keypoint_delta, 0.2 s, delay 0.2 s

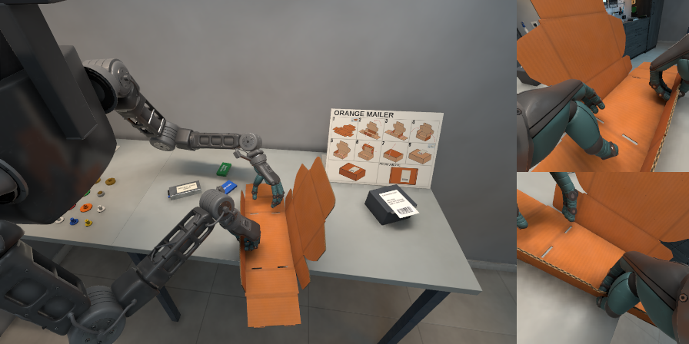R -64 729 491, -22 97 7, 98 22 -1, 0, tips 14 39 121, 19 51 121, 5 55 122, -12 55 121. L 6 706 649, -17 90 -39, -84 7 54, 67, tips 15 -6 124, 21 -88 126, 4 -88 125, -12 -89 122. Base. Camera 1607, -2 66 75, 100 2 0

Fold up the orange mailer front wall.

R492518501494498498494500498t506530485i501488495m500495498r501496498 L490508570486471440510474468t500500500m500500500r500500500
